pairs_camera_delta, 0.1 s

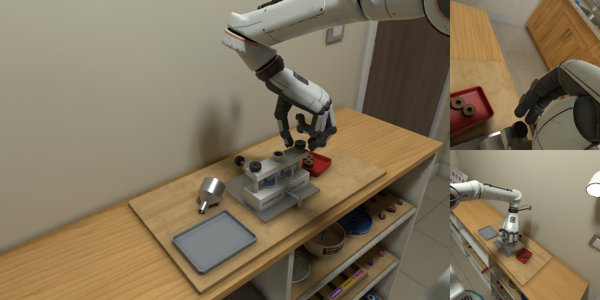R 186 -23 848, 4 85 52, 99 4 -14, 34, tips 21 39 177, 33 94 178, 9 94 178, -14 59 90, -31 57 81. Base. Camera 577, -4 -85 -52

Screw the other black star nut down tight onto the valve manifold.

position x=+0 y=-1 z=-1 rotation rx=-0.8 ry=-21.9 rz=-13.9 grip=-1 thumb thumb_x=+0 thumb_y=+0 thumb_z=+0 index index_x=+0 index_y=+0 index_z=+0 middle middle_x=+0 middle_y=-1 middle_z=+0 ring ring_x=+0 ring_y=+0 ring_z=+2 little little_x=+0 little_y=+0 little_z=+2 | base forward=+0 left=+0 turn_left=+0.0
